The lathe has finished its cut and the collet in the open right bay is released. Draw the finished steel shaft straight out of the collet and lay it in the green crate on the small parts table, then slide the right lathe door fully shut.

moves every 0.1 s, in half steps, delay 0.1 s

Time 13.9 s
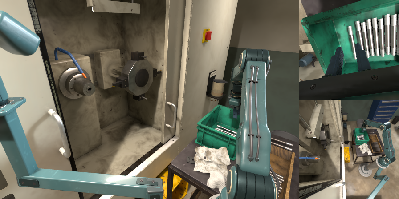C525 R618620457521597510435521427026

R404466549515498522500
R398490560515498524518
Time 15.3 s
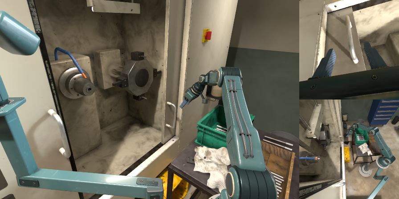C525 R550625496462585536431500428060

R492522512
R498510504502500502500
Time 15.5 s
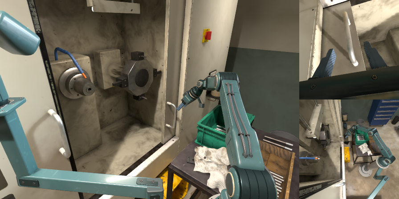C525 R547629498459583539431500428060

hold
hold
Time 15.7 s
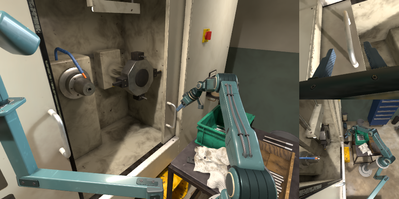C525 R547630499459582539431500427060

hold
R494510504504500502497
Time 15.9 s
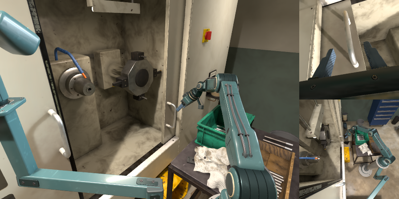C525 R547631499458582540431500428060

R488526512506500506488
R477548523510500512500
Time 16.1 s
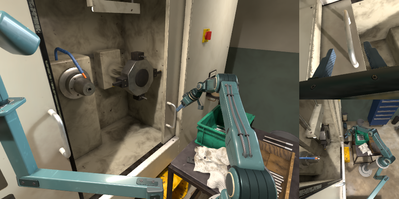C525 R547631499458581540431500428060

R469562533510500514483
R467562533508500510500
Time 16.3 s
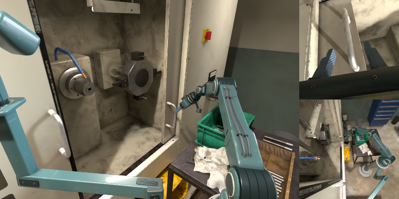C525 R544637502454577544431500428060

R471552529506500506480
R479534521
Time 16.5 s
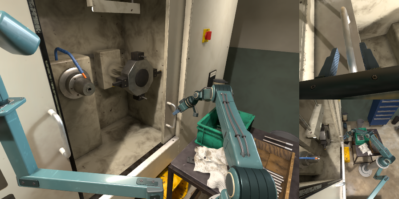C525 R540643505452575545431500427040

R484522515
R492510508
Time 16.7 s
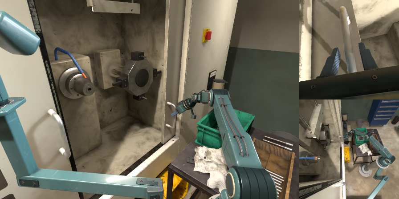C525 R538646507451574546431500427040

hold
hold
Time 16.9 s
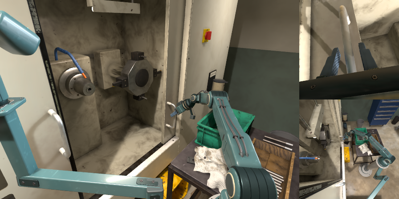C525 R538647508451574546431500427040

R500500500500500500472
R500500500
hold
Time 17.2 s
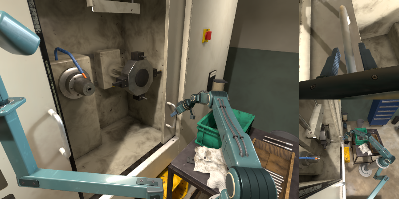C525 R538647508451574546431500427040

hold
hold
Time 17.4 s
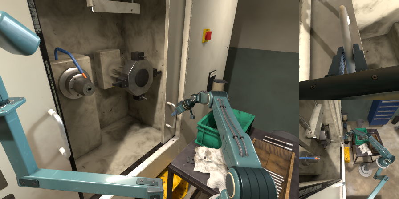C525 R538647508451574546431500427016

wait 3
R496500494
R487500484
